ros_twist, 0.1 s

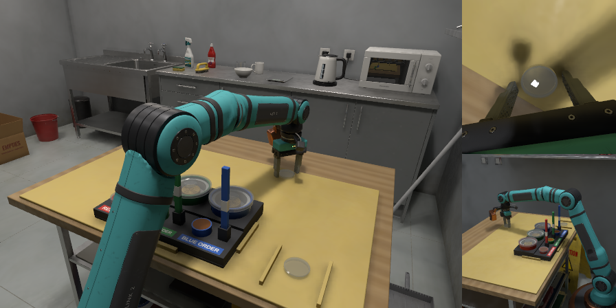R 839 -237 25, 0 0 -100, -70 72 0, 74. Camera -148 -383 527, 86 31 -41, 35 -94 2

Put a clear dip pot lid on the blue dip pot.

twist: {linear: {x: 0.000, y: 0.000, z: 0.000}, angular: {x: 0.00, y: 0.00, z: 0.00}}
gripper: {position: 0.074}
